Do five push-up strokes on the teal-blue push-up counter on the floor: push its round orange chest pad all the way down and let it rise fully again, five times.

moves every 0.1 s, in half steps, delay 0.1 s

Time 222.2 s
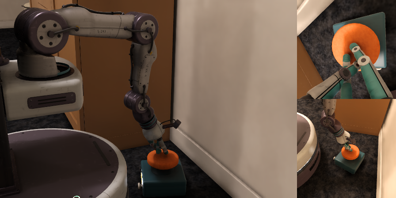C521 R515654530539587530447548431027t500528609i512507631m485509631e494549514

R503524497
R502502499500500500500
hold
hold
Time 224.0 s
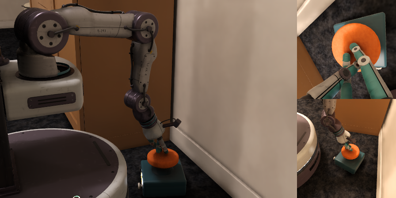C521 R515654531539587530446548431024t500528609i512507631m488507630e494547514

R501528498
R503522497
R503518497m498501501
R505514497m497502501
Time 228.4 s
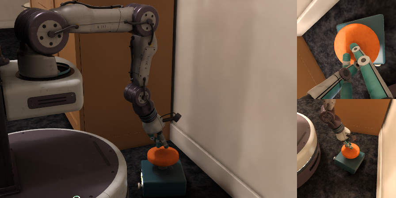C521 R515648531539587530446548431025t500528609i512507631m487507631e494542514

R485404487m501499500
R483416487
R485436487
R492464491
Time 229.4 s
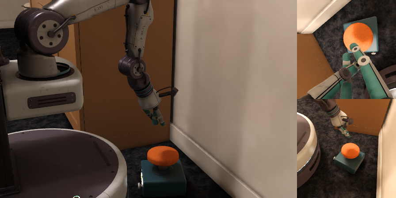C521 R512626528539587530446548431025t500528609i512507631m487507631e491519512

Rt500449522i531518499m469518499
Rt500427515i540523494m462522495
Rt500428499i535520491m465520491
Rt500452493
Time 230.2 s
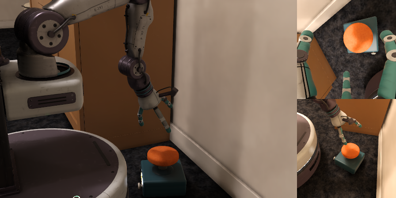C521 R512626528539587530446548431119t500433624i558534623m442534623e491519512

hold
hold
hold
hold
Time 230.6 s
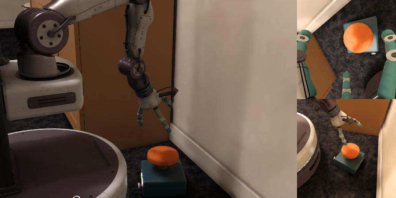C521 R512626528539587530446548431119t500432623i560534623m441534623e491519512

hold
hold
hold
hold
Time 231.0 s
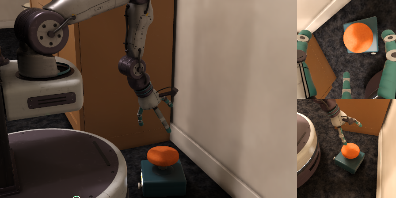C521 R512626528539587530446548431119t500432623i560534623m441534623e491519512

done
